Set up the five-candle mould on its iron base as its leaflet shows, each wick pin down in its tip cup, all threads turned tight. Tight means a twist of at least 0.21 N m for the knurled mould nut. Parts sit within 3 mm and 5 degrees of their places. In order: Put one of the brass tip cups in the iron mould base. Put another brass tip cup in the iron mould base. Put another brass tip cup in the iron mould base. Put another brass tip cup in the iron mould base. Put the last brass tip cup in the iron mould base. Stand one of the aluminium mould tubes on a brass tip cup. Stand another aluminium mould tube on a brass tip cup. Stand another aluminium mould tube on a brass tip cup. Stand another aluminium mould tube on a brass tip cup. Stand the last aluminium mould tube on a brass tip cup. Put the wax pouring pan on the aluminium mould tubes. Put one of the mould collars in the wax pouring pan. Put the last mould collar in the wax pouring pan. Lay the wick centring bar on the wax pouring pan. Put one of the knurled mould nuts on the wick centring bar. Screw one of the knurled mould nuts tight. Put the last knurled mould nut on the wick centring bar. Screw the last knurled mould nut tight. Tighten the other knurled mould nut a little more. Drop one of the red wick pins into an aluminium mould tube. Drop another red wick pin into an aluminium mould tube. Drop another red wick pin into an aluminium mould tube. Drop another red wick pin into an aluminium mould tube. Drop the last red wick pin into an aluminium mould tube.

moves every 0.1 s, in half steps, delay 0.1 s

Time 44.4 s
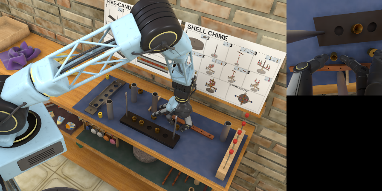C545 R544767468500600500424500565034t500470676i530622660m500528678r470625657e506600411

hold
R498502498t500501500m500499500
Rt500505500m500495500
R498502498t500508500m500492500
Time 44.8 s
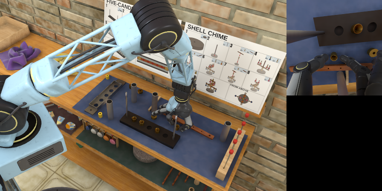C545 R544767468500600500424500565034t500470676i530624657m500528678r470625657e506600411

R498502498t500511500m500489500
Rt500501500m500498500
Rt500504498i500497503m500493497r500498501
Rt500508497i500493506m500485494r500495505
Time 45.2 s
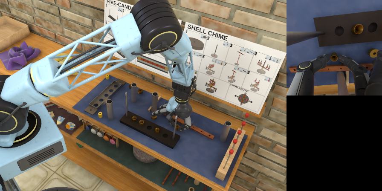C545 R544767467500600500424500565020t500477676i530624657m500521678r470625657e506600411

Rt500513495m500480492r500492506
R498498500i500492506m500482493r500492506
R498492500t500513495i500492506m500482493r500492506
R498482500500500498500t500513496i500492506r500492506
